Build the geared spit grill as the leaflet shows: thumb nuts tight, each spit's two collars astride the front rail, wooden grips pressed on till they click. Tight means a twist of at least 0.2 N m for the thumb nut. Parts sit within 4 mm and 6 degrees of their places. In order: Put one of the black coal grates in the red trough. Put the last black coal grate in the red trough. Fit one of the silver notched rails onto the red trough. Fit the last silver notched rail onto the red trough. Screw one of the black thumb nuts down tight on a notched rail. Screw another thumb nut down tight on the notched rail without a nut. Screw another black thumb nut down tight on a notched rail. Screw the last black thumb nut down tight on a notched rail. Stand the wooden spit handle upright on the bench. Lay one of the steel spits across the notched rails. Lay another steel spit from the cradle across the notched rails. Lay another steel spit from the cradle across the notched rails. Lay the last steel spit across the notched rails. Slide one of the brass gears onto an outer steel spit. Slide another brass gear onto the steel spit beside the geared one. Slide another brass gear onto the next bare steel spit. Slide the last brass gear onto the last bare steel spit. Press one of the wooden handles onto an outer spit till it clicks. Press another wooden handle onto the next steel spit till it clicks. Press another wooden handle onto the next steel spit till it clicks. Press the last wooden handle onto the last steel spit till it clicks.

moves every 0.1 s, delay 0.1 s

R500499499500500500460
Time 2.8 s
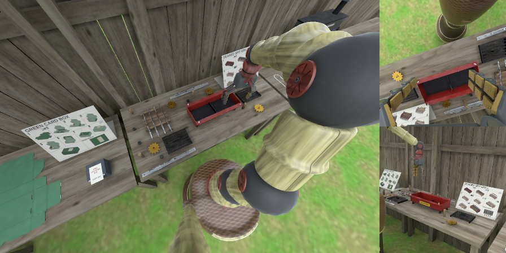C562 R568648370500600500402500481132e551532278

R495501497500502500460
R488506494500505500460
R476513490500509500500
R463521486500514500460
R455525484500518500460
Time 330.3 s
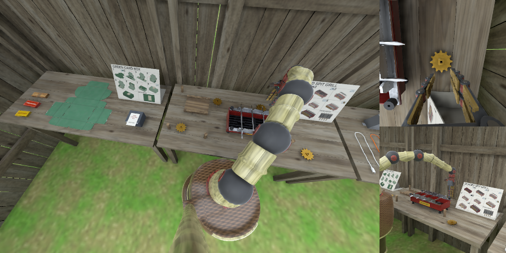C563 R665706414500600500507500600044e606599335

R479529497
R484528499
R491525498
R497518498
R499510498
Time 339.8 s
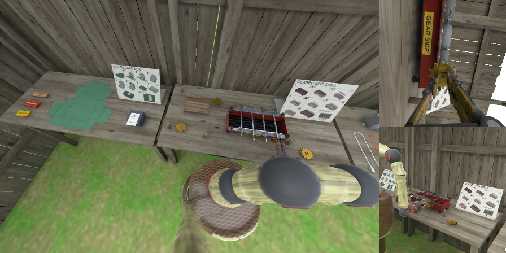C562 R649702323517500599484401503022e613600254

R500498509
hold
hold
hold
hold
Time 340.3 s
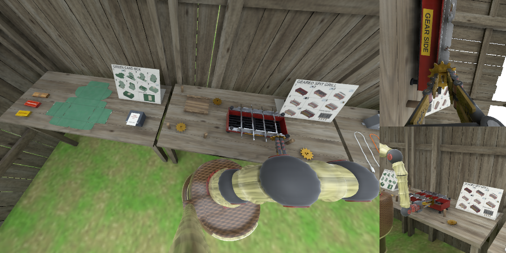C562 R649702326517500599484401503022e613600257

hold
R500497499
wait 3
R499498502
R500498504
R500498506
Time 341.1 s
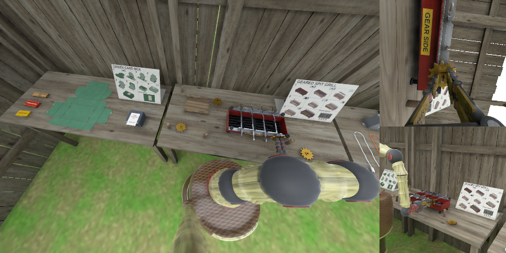C562 R649702326517500599484401503022e613600257

R500498506
R500498506
R500498505
hold
hold
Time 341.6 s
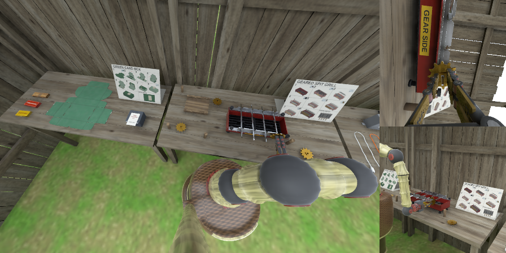C562 R650702330517500599484401503022e613600259

hold
hold
R499498500500500500514
hold
hold
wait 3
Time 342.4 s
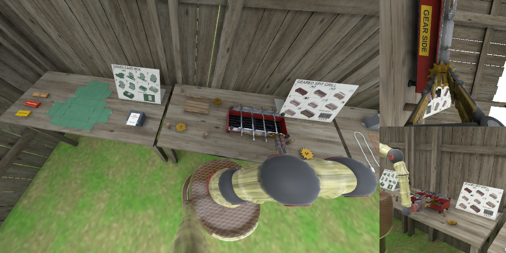C562 R650702330517500599484401503029e613600259

hold
hold
R498499494
R497499487
R495498475
R495498465500500500508
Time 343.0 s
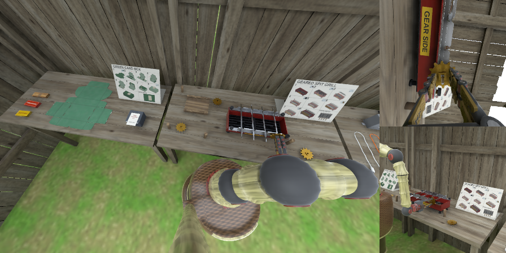C562 R650702327517500599484401503036e613600257

R498499462497500500500
R504500466493500500500
R516499477487499500500
R526500488482499501500
R531500495480499501500
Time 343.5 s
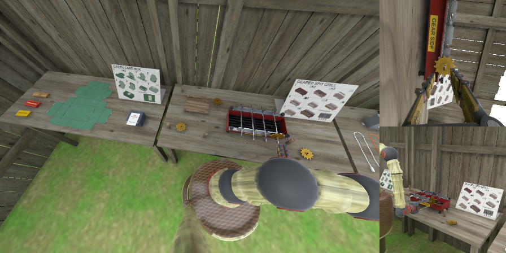C562 R651702312517509598484402512044e611595247

R531500496480499501500
R531500495480500500500
R531500495480500500500
R530500496480499501500
R531499498480499501500
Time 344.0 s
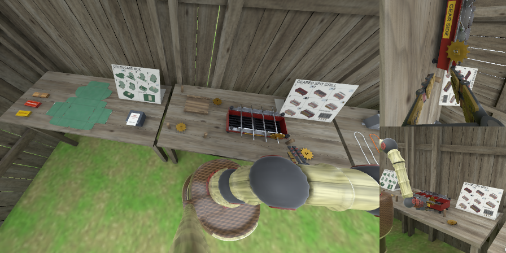C562 R667703309515542589485412544044e607582250

R531500499480499501500
R531501501481498501500
R531501502481498501500
R531500503480498501500
R530500503480499501500
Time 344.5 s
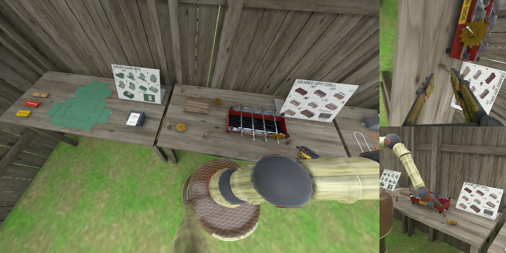C562 R684704309511570570485431571044e610574257

R529500504481498501500
R529500505481498501500
R530500506481498501500
R530500507481498502500
R529501507481498502500
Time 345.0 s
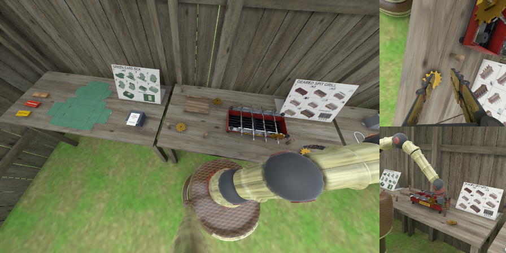C562 R699705311507590543483459589044e618573268

R529501507480498502500
R528501506481498502500
R526500506483498502500
R522500504485498502500
R515500502489499501500
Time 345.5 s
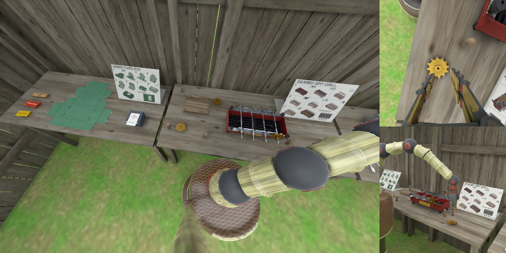C562 R714706315501599512480489597044e628581280

R508499501493499500500
R503498499
hold
hold
hold
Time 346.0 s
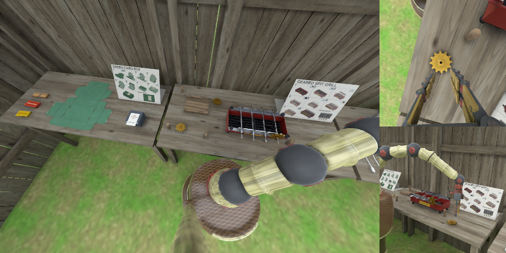C562 R719707316500600500478500598044e632587285

R491509496
R483520493500499500500
R481528492
R487528493
R493525495
